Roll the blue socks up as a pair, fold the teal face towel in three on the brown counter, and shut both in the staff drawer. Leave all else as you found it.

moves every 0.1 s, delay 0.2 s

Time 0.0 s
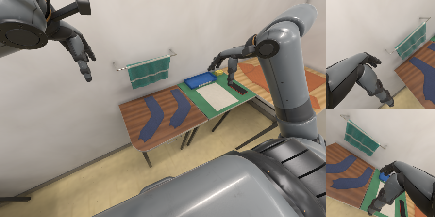C551 R561569353500600500463500593096t517487622i529606624m506607625r482607621e609586282 L442545330500600500536500407096t517513622i529394623m506393625r482393621e382529254 E479552

hold
B500500502
B500500506
B500500514
B500500521
B501500528
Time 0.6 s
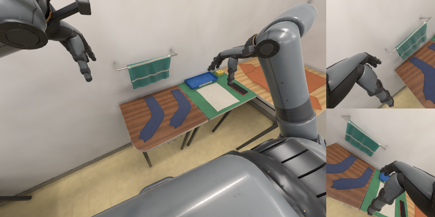C551 R561569353500600500463500593096t517487622i529606624m506607625r482607621e609586282 L442545330500600500536500407096t517513622i529394623m506393625r482393621e382529254 E479552

R498500500 L498500499 B501500533
B500500540
B500500545
B501500550
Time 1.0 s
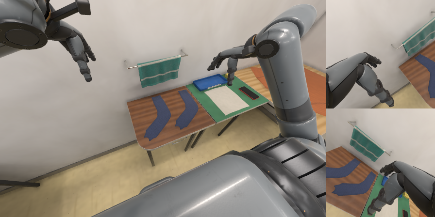C551 R561569353500600500463501593096t517487622i529606624m506607625r482607621e609586282 L441545330500600500536500407096t517513622i529394623m506393625r482393621e382529253 E479552

R499499499 B501500555
L499500500 B501500560
B501500564
B501500569
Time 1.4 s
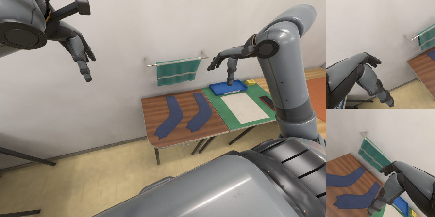C551 R561569353500600500463500593096t517487622i529606624m506607625r482607621e609586282 L441545330500600500536500407096t517513622i529394623m506393625r482393621e382529253 E479552

B501500573
R499499500 L499500499 B501500576
B501500578
B501500581
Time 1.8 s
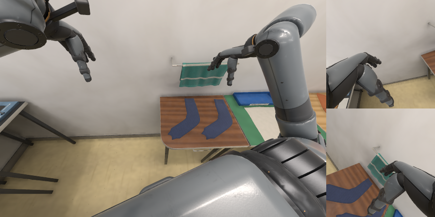C551 R561569353500600500463501593096t517487622i529606624m506607625r482607621e609585282 L441545330500600500536500407096t517513622i529394623m506393625r482393621e382529253 E479552

B501500583
B501500584
R500500499 B502500585
B502500585
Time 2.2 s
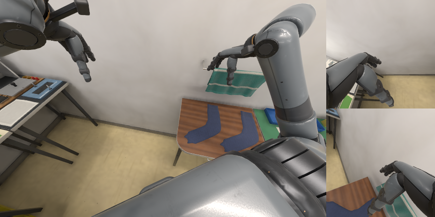C551 R561569353500600500463501593096t517487622i529606624m506607625r482607621e609585282 L441545330500600500536500407096t517513622i529394623m506393625r482393621e382529253 E479552

B501500584
B501500583
B501500582
B501500580
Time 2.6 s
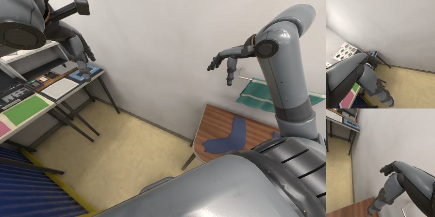C551 R561569353500600500463501593096t517487622i529606624m506607625r482607621e609585282 L441546330500600500536500407096t517513622i529394623m506393625r482393621e382529253 E479552

B501500578
B501500574
B501500571
B501500567
